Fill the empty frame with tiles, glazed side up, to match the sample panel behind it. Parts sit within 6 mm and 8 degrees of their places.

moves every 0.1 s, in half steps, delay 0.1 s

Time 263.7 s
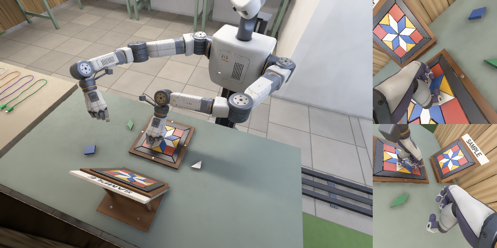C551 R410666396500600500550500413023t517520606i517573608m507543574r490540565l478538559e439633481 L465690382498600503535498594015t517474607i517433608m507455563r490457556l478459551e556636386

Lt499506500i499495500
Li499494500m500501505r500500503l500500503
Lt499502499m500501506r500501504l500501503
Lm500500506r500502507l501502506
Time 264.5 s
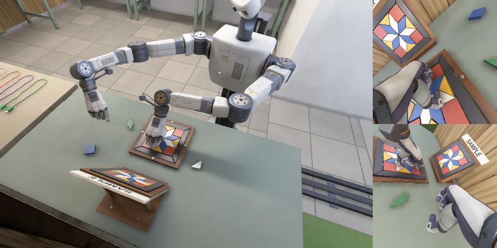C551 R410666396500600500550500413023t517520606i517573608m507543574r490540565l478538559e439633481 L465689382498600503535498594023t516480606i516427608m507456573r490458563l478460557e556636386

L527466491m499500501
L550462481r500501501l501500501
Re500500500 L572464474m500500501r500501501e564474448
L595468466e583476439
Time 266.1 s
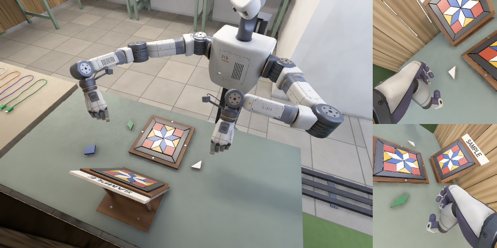C551 R410666396500600500550500413023t517520606i517573608m507543574r490540565l478538559e439633481 L534666358499600500535500594023t516480606i516427608m506457574r490460566l479461560e624625361

L506498497
hold
hold
hold
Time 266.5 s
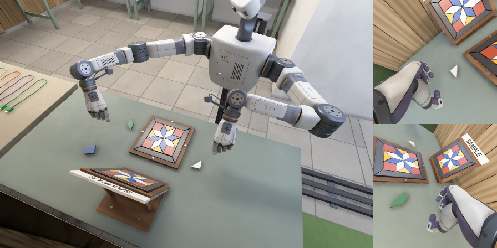C551 R410666396500600500550500413023t517520606i517573608m507543574r490540565l478538559e439633481 L536666357499600500535500594023t516480606i516427608m506457574r490460566l479461560e626625361

hold
hold
hold
hold
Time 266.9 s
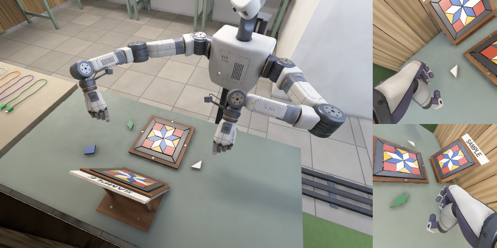C551 R410666396500600500550500413023t517520606i517573608m507543574r490540565l478538559e439633481 L536666357499600500535500594023t516480606i516427608m506457574r490460566l479461560e626625361

hold
hold
hold
hold
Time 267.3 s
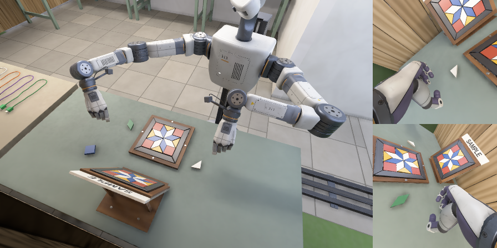C551 R410666396500600500550500413023t517520606i517573608m507543574r490540565l478538559e439633481 L536666357499600500535500594023t516480606i516427608m506457574r490460566l479461560e626625361

done
